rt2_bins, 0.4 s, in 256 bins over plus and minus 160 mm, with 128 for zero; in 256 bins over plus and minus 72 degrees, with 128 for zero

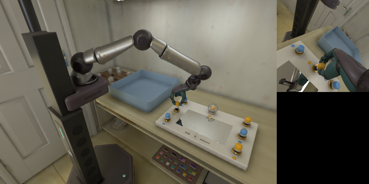R 392 -415 92, 0 0 -100, -24 97 0, 18, tips 15 30 124, 24 61 125, 6 63 125, -10 43 56, -22 42 51. Base. Camera -306 -753 606, 63 60 -49, 66 -75 -5

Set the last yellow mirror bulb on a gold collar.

0 128 129 128 128 128 128 248 128 128 128 128 128 128 128 128 128 128 128 128 128 128 128 128 128 128
